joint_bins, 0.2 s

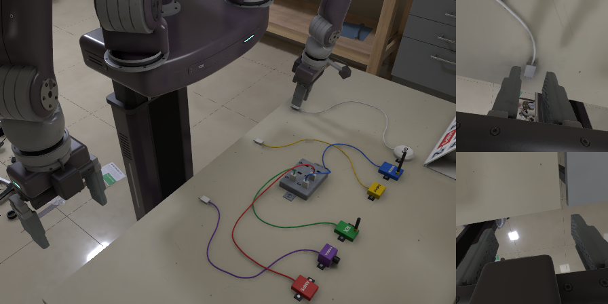R joints 60 24 13 112 0 31 -60, 239 -499 226, 0 0 -100, 0 -100 0, 94. L joints 14 24 62 105 -122 2 -68, 221 235 43, -18 -2 -98, 8 -100 0, 29. Torso joints 840. Base. Camera 678 -666 717, -47 58 -66, 78 63 0

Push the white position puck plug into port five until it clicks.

128 128 128 128 128 128 128 255 128 132 139 113 125 129 126 67 128 128 128 128
